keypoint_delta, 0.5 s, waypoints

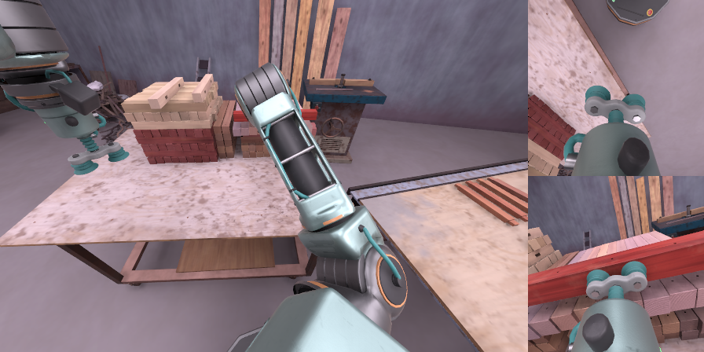R 55 335 798, -5 0 100, 100 1 5, 0. L -282 187 248, 0 100 0, -68 0 -73, 40. Camera 1341, 0 66 75, 100 0 0

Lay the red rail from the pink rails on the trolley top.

R451513355551523500551523491 L500500501
